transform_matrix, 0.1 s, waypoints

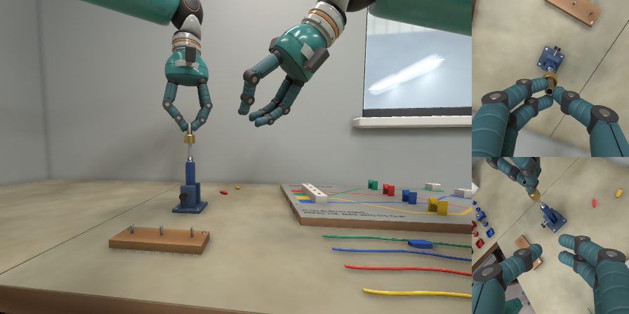R 515 19 184, 19 65 -74, 75 -58 -32, 19, tips 0 -19 146, 12 18 147, -12 17 146. L 563 159 170, 0 -1 -100, -40 92 -1, 0, tips 0 10 145, 12 -11 146, -12 -3 145. Base. Camera 188 11 122, 99 12 -6, 12 -99 0
right matrix: 0.635 0.750 0.186 0.515 0.497 -0.580 0.646 0.019 0.592 -0.318 -0.741 0.184; gripper: 0.019; thumb: 0.000 -0.019 0.146; index: 0.012 0.018 0.147; middle: -0.012 0.017 0.146
left matrix: -0.918 -0.396 -0.003 0.563 -0.396 0.918 -0.012 0.159 0.008 -0.010 -1.000 0.170; gripper: 0.000; thumb: 0.000 0.010 0.145; index: 0.012 -0.011 0.146; middle: -0.012 -0.003 0.145
base: 0.000 0.000 0.000

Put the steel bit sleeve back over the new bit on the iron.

right matrix: 0.640 0.747 0.179 0.515 0.492 -0.577 0.651 0.019 0.590 -0.329 -0.737 0.184
left matrix: -0.918 -0.396 -0.004 0.563 -0.396 0.918 0.005 0.159 0.001 0.006 -1.000 0.165; thumb: 0.000 0.006 0.143; index: 0.012 -0.004 0.143
